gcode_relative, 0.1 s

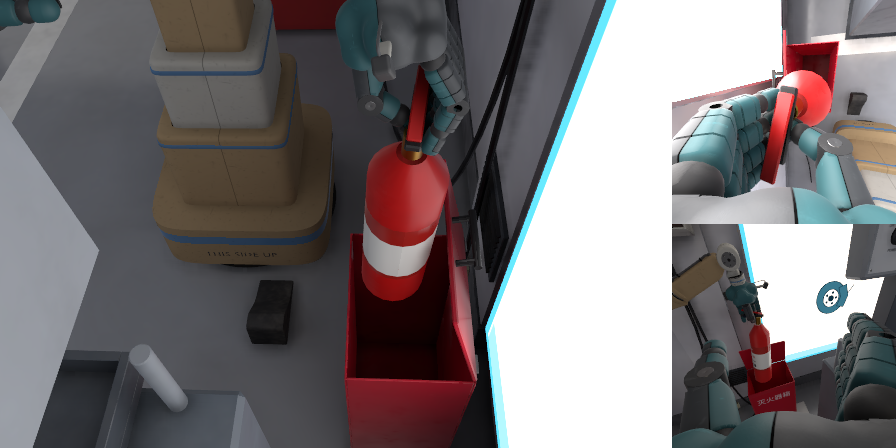R 668 -32 1103, 28 96 -8, 95 -28 -10, 156, tips 0 -96 181, 43 93 184, 14 93 184, -14 93 184, -43 93 184. L 629 440 990, 10 28 -95, -1 -96 -28, 0, tips 0 8 180, 43 -12 182, 14 -12 182, -14 -12 182, -43 -12 182. Camera 1158 387 1503, -58 -7 -81, -5 100 -5

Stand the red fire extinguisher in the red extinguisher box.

T2 G91 G1 X0.5 Y-2.2 Z-13.4
